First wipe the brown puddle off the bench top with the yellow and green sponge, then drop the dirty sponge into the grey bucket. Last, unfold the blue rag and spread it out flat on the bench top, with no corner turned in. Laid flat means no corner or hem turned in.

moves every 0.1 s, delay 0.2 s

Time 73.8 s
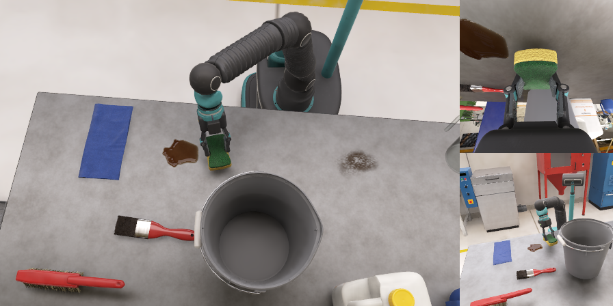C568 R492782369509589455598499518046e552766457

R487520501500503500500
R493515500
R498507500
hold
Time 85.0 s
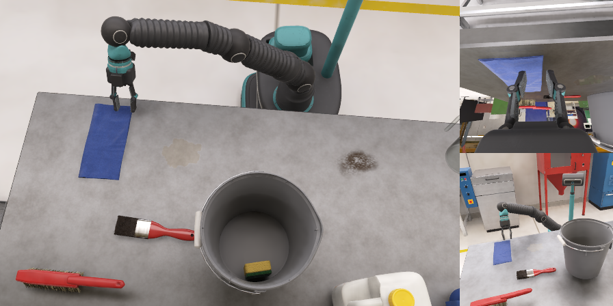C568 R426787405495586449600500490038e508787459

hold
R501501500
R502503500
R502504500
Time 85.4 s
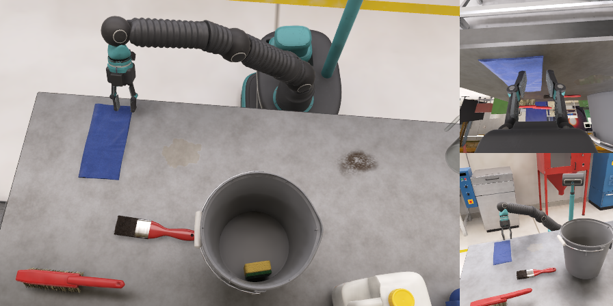C568 R426787405495586448599500490038e508787459

R502504501
R502504501
R502504501
R502504501
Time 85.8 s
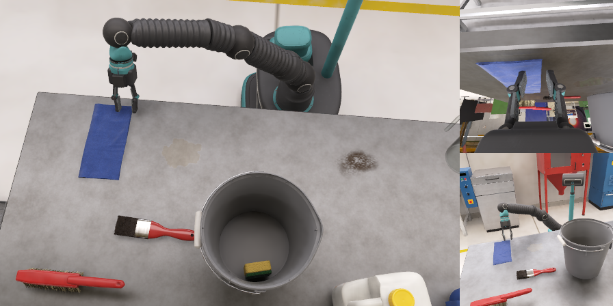C568 R426789406495586448599500490038e511784460

R502503501
R501503500
R500503500
R500504500
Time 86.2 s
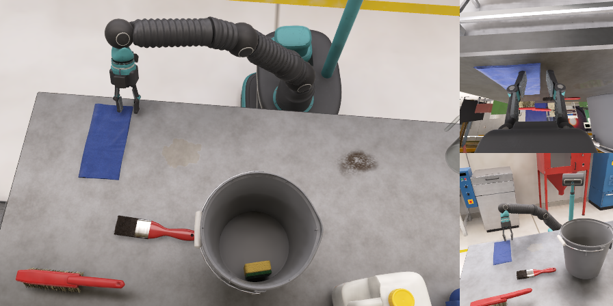C568 R427791406495586448599500490038e513782461

R500503500
R501503500
R500504500
R500500500
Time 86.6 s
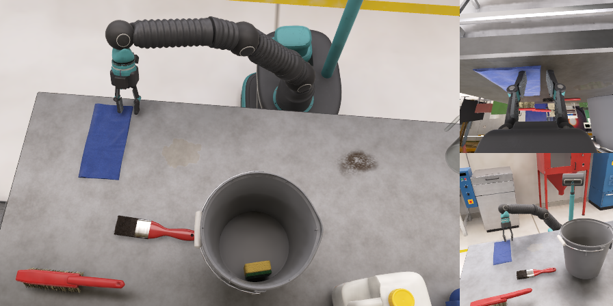C568 R427792406495586448599500490038e514782461

hold
hold
hold
hold
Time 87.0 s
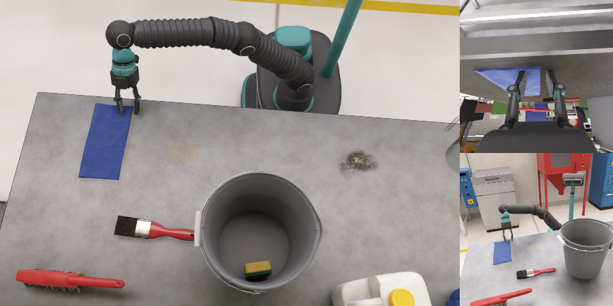C568 R427792406495586448599500490038e515781461

hold
R500500500500500500462
hold
hold
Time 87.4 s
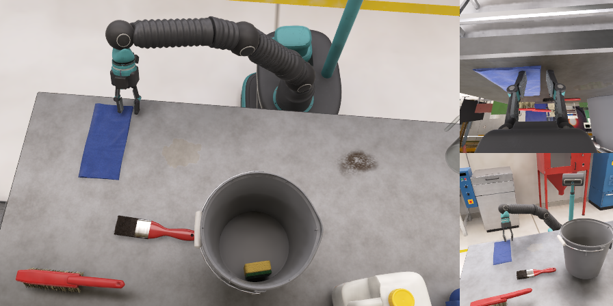C568 R427792406495586448599500490038e515781461

hold
hold
hold
hold
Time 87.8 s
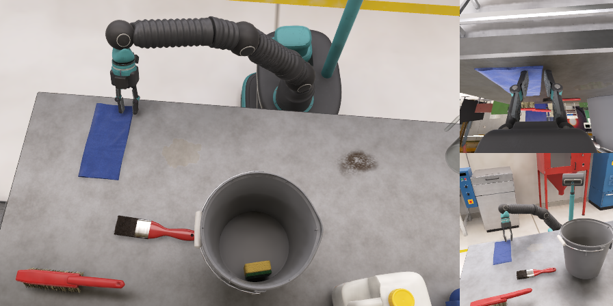C568 R427792406495586448599500490022e515781461

hold
hold
hold
R499496500503501503500
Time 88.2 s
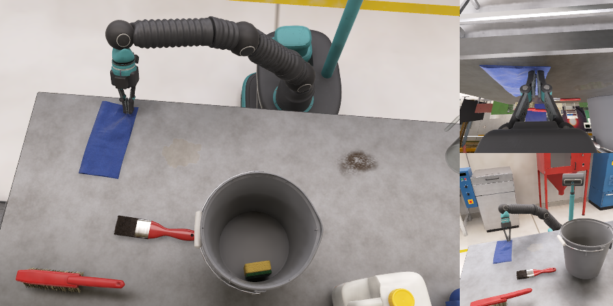C568 R427792406495586448599500490002e515781461

R497492500506502507500
R495488499508503511500
R493485499510504513500
R493483499512505514500
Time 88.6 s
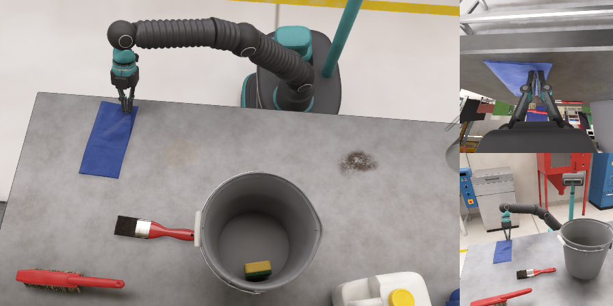C568 R426790406488588454599507488002e515781460

R493483499512505515500
R489482500510505516500
R484482501508504517500
R475482500503504518500
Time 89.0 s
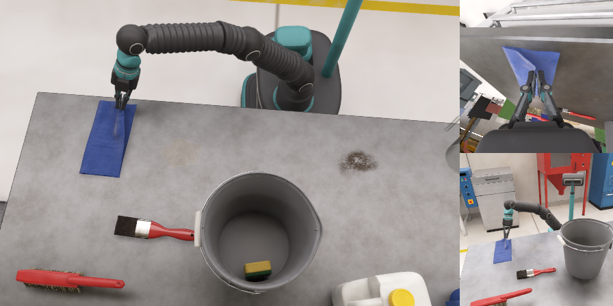C568 R423783406467590470594529485002e518781456

R467482501499503519500
R457490502496502518500
R451500502495502516500
R450512502496502513500
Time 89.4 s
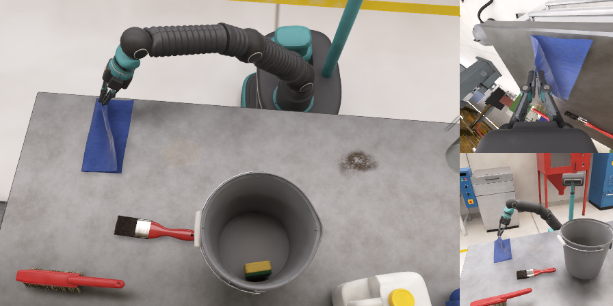C568 R411775406444579475583553481002e519780454

R455520501498502509500
R463525501499501505500
R470526501500501503500
R480520501
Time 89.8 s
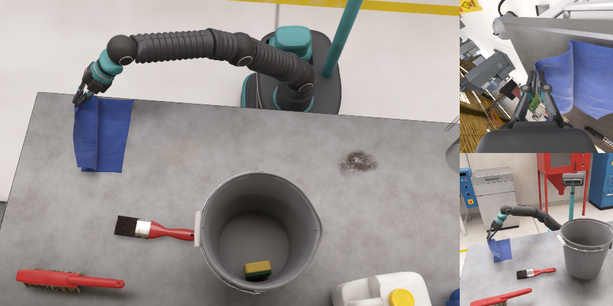C568 R391781407432568474573564477002e512785454

R488515500500501500512
R495507501
R498503500
R500499500
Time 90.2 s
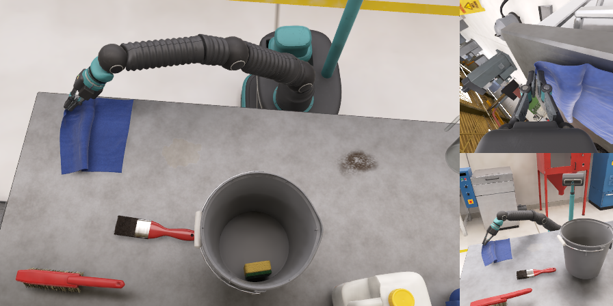C568 R383789407431567474572565476002e506790453

R499499500
R493499502499500503500
R487500504499500506500
R483500505499500507500
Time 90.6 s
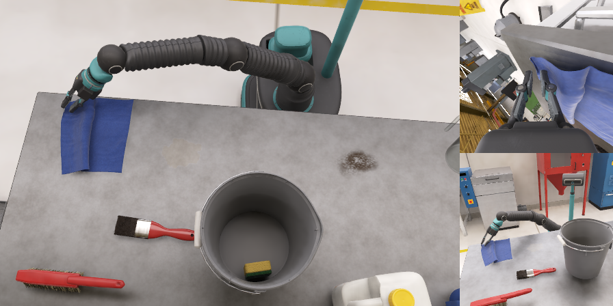C568 R383789407430567474571566476015e506791453

R482500505499501507500
R483502505499501505500
R488504503500500503500
R493503501500500502500
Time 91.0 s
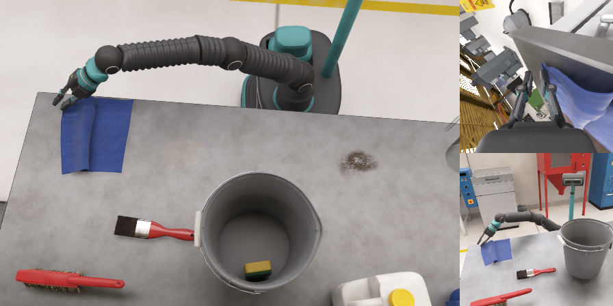C568 R376789409424559474565572474015e504791454

hold
R500500500
hold
R500499500
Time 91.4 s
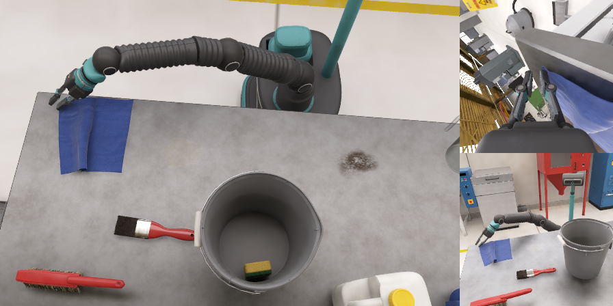C568 R373790410423558474563573474015e503793454

R502494500499500501500
R504488498499499503500
R508481488501497505500
R510481476503494507500
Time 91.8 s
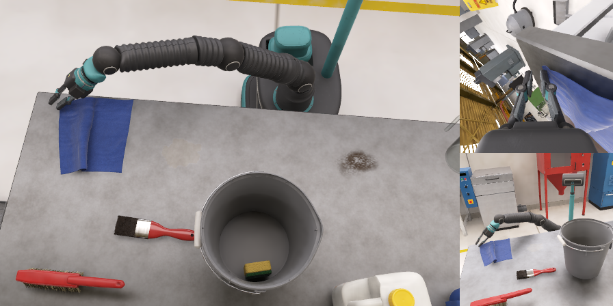C568 R373789410422557473562574474015e503793454

R511487464505491508500
R511496456507489509500
R511501451508487509500
R510502453509487509500
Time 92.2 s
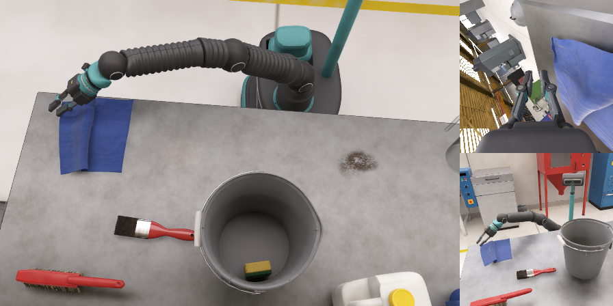C568 R377782398420550468557581484015e506790452

R508507460508489506500
R506514470506492502500
R503516484504495499500
R500515495503498497500
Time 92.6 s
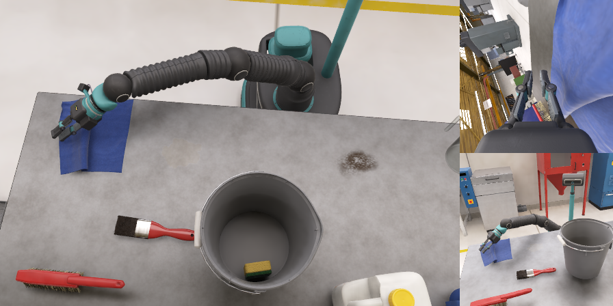C568 R381785379421546460549587504015e508792445

R499511499502500496500
R498509499
R495505498500500501500
R489502497498500504500
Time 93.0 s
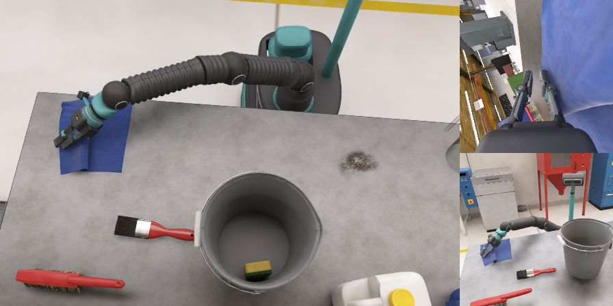C568 R381791377424551460552585509014e506795442

R482503494496500507500
R479503493495500510500
R481502494496500509500
R485501496497500507500
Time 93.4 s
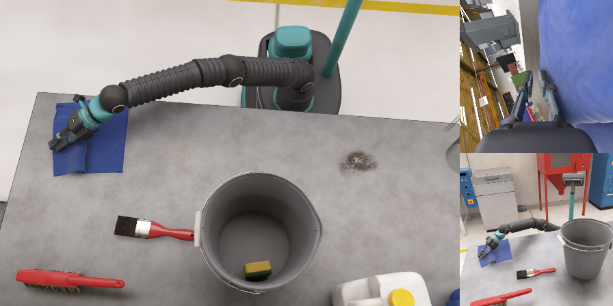C568 R376791375420544458546589506014e504797442

R491501497498501504500
R497501499499501502500
hold
hold
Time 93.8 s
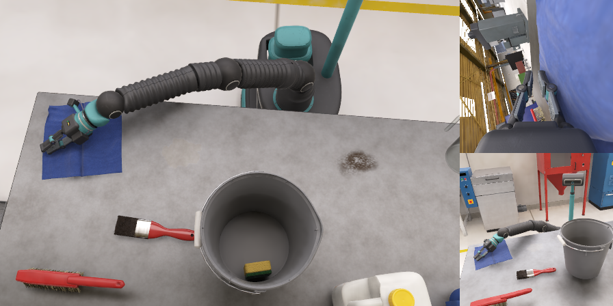C568 R371792373417535458538593502013e501800441

R500494500499500501500
R502485501498500503503
R509473504496501503500
R518466508495502501513
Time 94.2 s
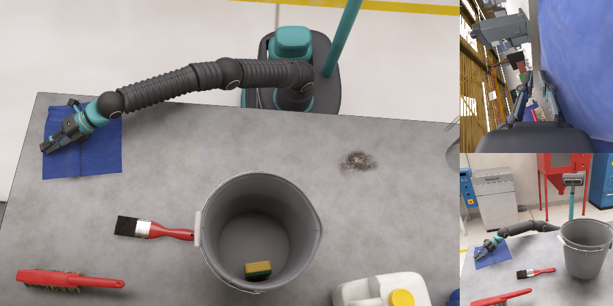C568 R371791373416533457536593501014e501800441

R528470513495504494500
R536478516494506487523
R539482518494507484500
R539484518494507483510
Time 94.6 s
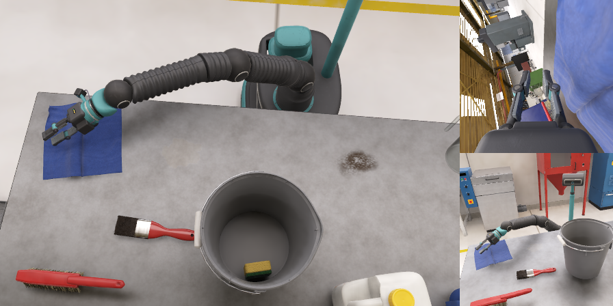C568 R380778377415534459540591493032e508792444

R539484518495507483500
R539484518495507483512
R539483518494507483500
R539483518494507483511
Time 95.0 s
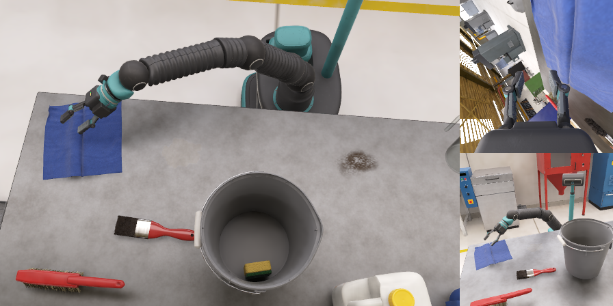C568 R397771385421550463559578480050e519782448

R538484517495506483500
R535486516495506485505
R526489512496504488500
R517493508498503492500
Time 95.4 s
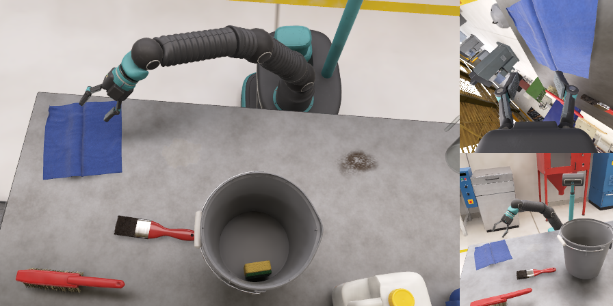C568 R413764392432564466573560467069e525778452

R507498504
R503499501500500499500
hold
hold
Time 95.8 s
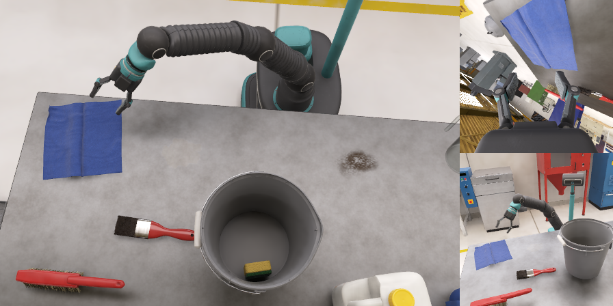C568 R420761395436569466577552462070e526777453

R495502502501499501497
R489504504503498503488
R480509507506496505500
R472513510509495508478
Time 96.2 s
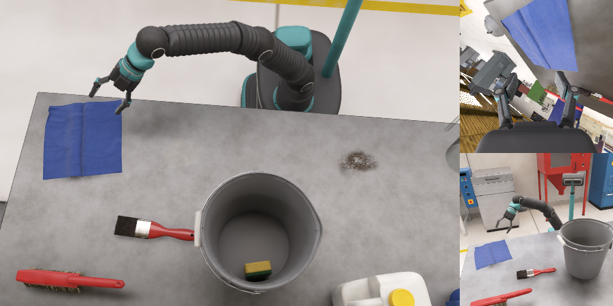C568 R418762396436569466577553464070e526777453

R465516512510494509500
R463516513511493510489
R462516514511492511500
R462516514511493511487
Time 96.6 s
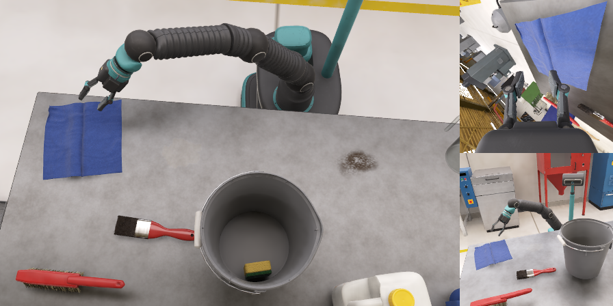C568 R406768400431566470572565478045e521779453

R462516513511493511500
R462517513511493511488
R463517513511493510500
R464519511510494509496
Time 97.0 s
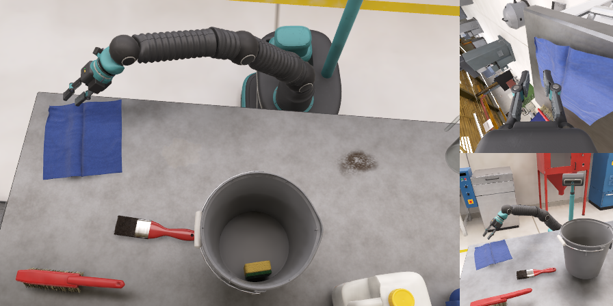C568 R389775406425559472562578498024e514784454

R468522505507496507500
R476522501504498505500
R484519499
R491512499
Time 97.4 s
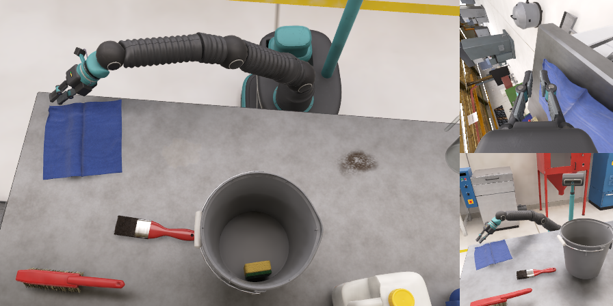C568 R375784410420554473553584512015e505790454

R496506499
hold
hold
hold
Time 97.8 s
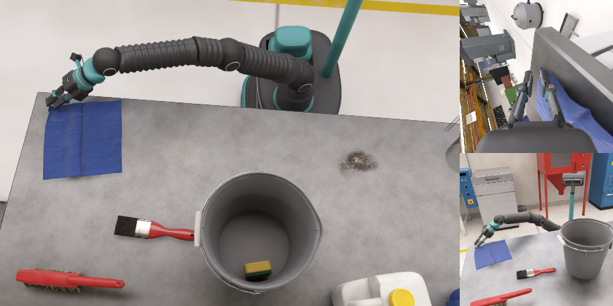C568 R371788409420553473552585513015e503793454

hold
hold
R496502497499500501500
R492504495499500502500
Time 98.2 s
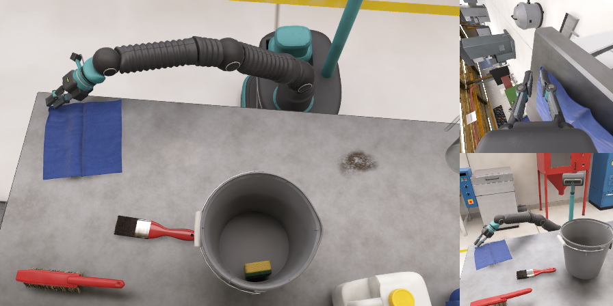C568 R371788409420553473552585513015e503793454

R490506495499500503500
R489504496498500505500
R489502496498500505500
R490502497499500504500
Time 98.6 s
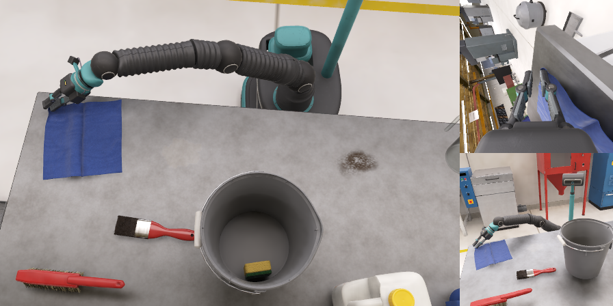C568 R368790407418550473549587512015e501795453

R492503498499500503500
R494505498499500502500
hold
hold
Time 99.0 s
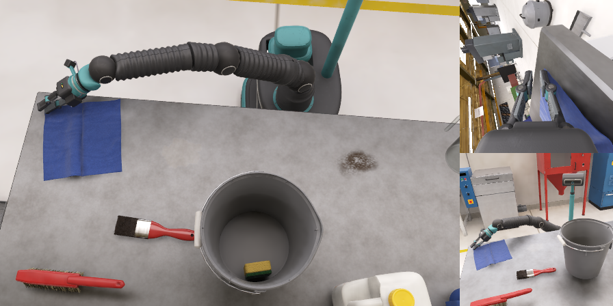C568 R364791406415545472544589510014e499797453

hold
hold
R500495500500500502500
R502487500499500503500
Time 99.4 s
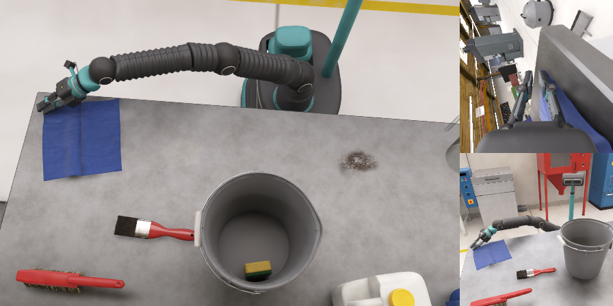C568 R363792406415544472543590510014e499797453

R508476497498499504500
R515471492498498503500
R527479482500497499500
R536493473501497493500
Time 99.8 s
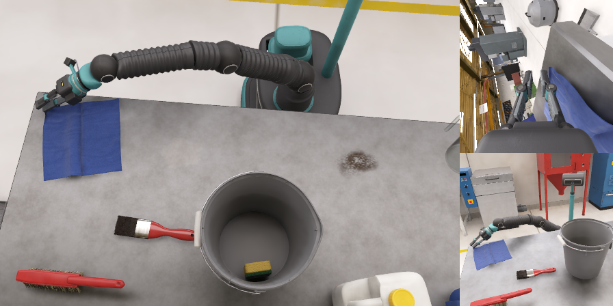C568 R366785405413540470539592509015e501795453

R541499468501496490500
R541501468501496490500
R541502467502495490500
R542502467502495489500
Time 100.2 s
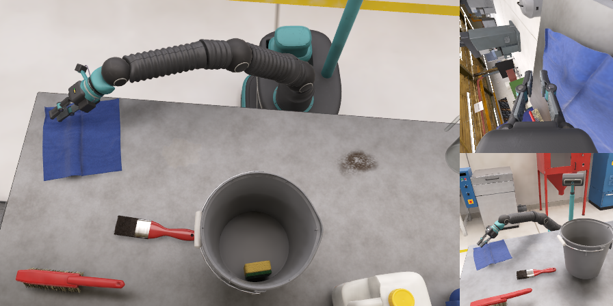C568 R381782394419548466547587512015e509789450

R541502468502495489500
R542500468501496489500
R541502467501496489500
R540503468502495490500
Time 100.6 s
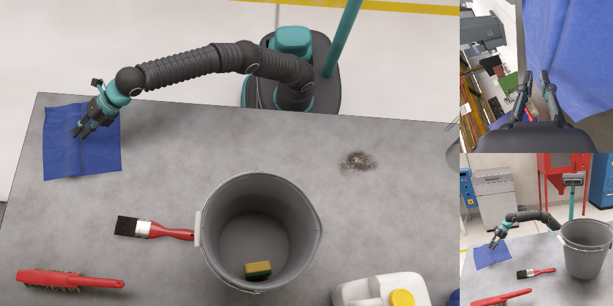C568 R399782380430561462559579517015e516785446

R535507472502496490500
R528511477502497490500
R516515487503498492500
R505517496503499495500
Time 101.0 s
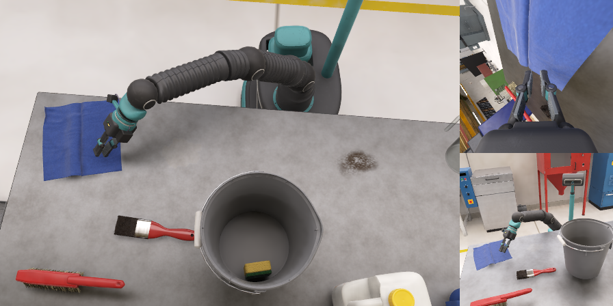C568 R415784367442571461569569523015e519785441

R499514500502499497500
R499509499501500498500
R500504496500500499500
R501501492499500500500
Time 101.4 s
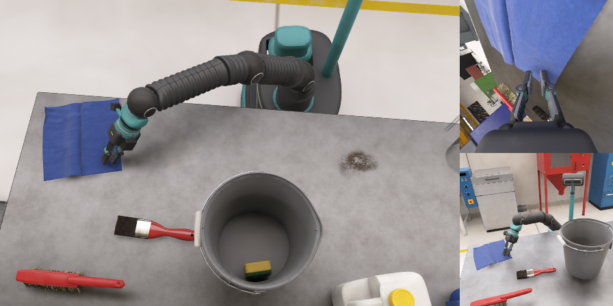C568 R417790364448576462573563526015e518787438

R501501490498499501500
R501501490
R501501494
hold
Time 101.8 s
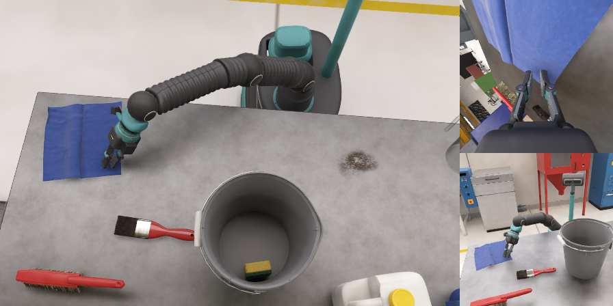C568 R417791361447576461573564526014e518788437

hold
R500494500499500501500
R500486501497501503504
R501474507495503504500
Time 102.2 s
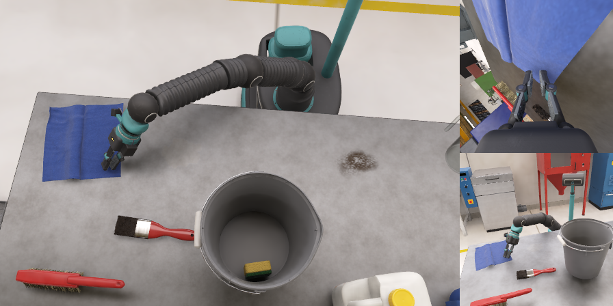C568 R417791360447575461573564526014e517789436

R502466514493505504516
R502469523491509501500
R503476530491513497521
R502479534491514494500
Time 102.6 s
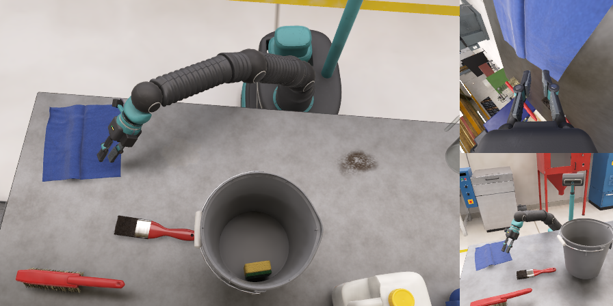C568 R418780364441569458570569516029e520785439

R502480534491514493516
R502481534491515494500
R502481533491515494516
R502481533491514494500
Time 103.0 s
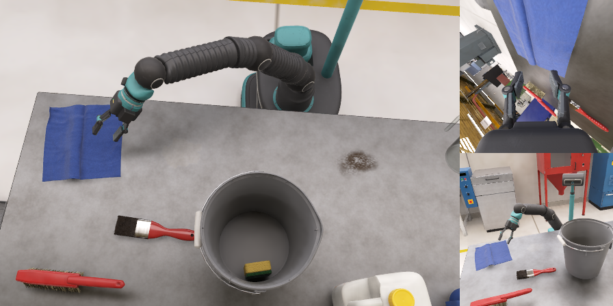C568 R419771379439569461577563491055e524780446

R502482531492513494508
R502486524494511495500
R500491516496507497500
R500496508498504498500
